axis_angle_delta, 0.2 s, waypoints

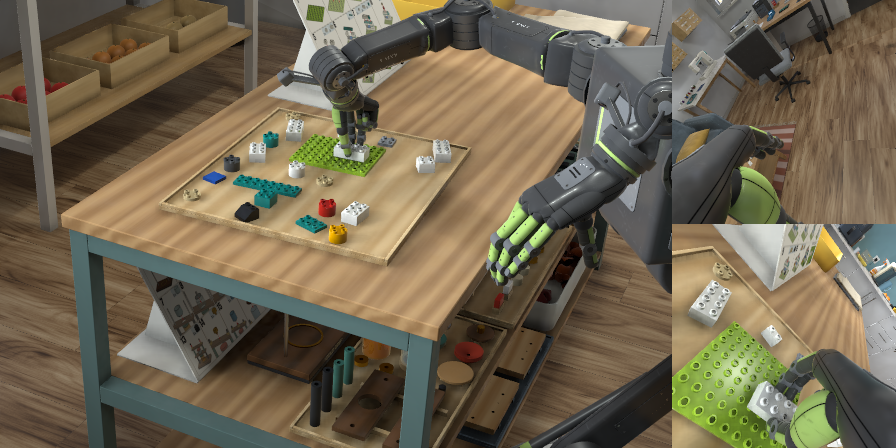R 395 -506 44, -12 7 -99, -52 -85 0, 26, tips 15 27 124, 23 68 125, 6 68 125, -10 43 56, -22 42 51. L 357 354 293, 0 0 -100, -100 0 0, 96, tips 15 12 123, 21 -106 124, 4 -106 125, -13 -107 122, -28 -104 102. Base. Camera 817 1325 912, -19 -85 -49, -98 19 4

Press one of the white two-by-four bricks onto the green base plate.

right position: 0.2 0.2 -0.1; gripper: 1.1; thumb: 0.3 3.0 -1.1; index: -0.2 -1.6 -0.5; middle: -0.1 -1.5 -0.6; ring: 0.0 -0.1 0.0; little: 0.1 0.0 0.1
left position: 0.0 0.0 0.0
base: 0.0 0.0 0.0
